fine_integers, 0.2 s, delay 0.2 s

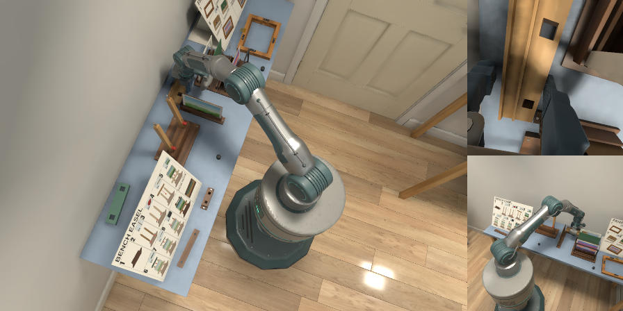R 463 -531 13, 0 0 -100, -92 38 0, 78. Base. Camera 428 329 1525, -10 -33 -94, -99 5 9
46255,-53131,1336,-17476,26096,22,7820,0,0,0

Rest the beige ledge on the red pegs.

46398,-53144,1112,-17480,26097,59,6571,-2,-2,0
